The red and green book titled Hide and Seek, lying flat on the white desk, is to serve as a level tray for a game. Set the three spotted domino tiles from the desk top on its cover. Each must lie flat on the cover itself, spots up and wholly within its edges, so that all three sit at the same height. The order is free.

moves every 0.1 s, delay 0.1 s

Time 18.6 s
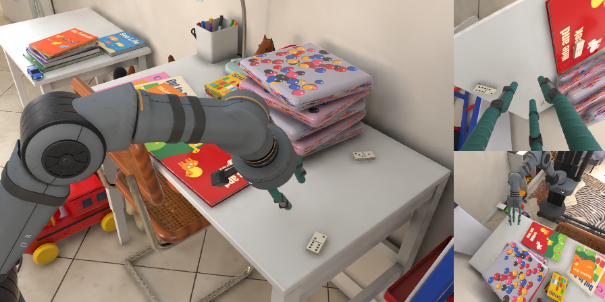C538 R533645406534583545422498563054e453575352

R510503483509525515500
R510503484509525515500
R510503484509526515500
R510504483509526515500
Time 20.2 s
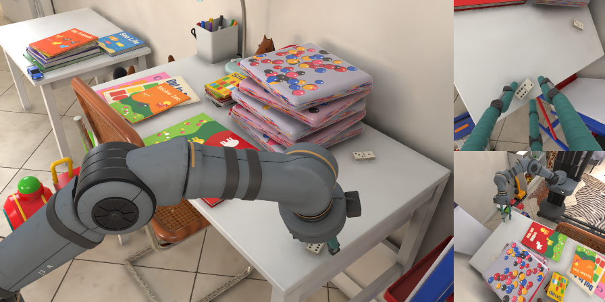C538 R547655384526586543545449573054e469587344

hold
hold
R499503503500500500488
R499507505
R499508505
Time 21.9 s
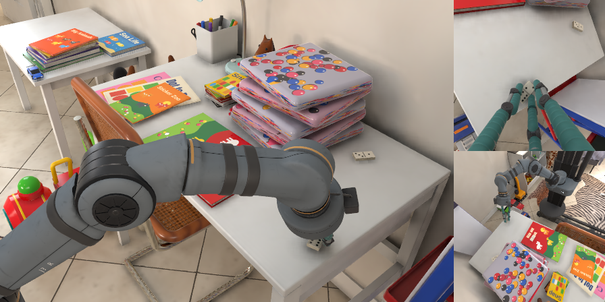C538 R547654386527586543545449573029e469587345

hold
hold
hold
hold
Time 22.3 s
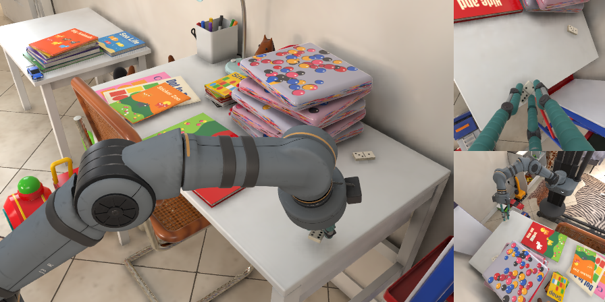C538 R547650386527586543545449573029e469587345

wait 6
R493495507500502500500
R484491515500504500500
R474490524499505500500
R468492530499505500500
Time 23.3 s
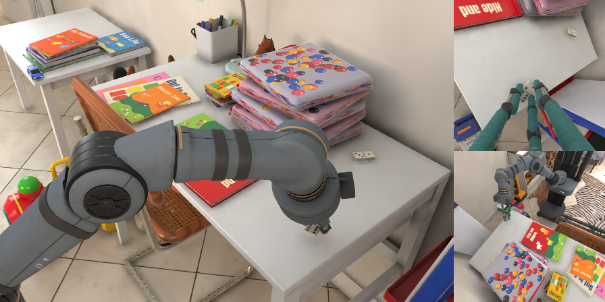C538 R544648389528586543547449572029e465584347

R464495535499505500500
R461497537499505501500
R460500537499504501500
R461501537500504501500
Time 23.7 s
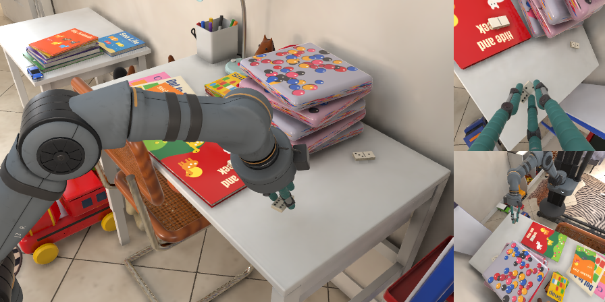C538 R529646404532586540553449568029e450575357

R461503537500505500500
R462505536499505500500
R463508534499504500500
R468510530500505500500
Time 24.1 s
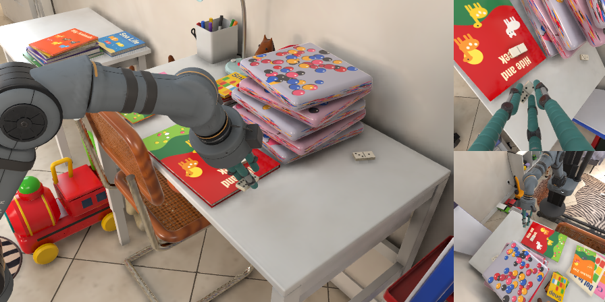C538 R512647420534586538557449564029e435571366

R474511525500505500500
R480512519500504500500
R488512512500503500500
R493511506
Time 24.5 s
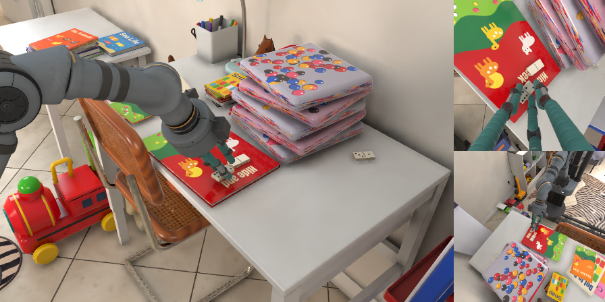C538 R501652431537586536561449560029e426571374

R496508503
R498507502
hold
R500503500
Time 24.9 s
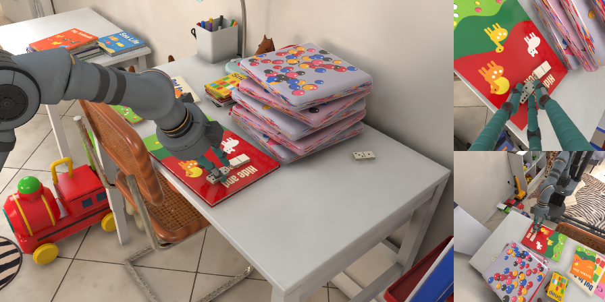C538 R499655433537586535562449559029e425571375

hold
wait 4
R500503500500501501514
hold
hold
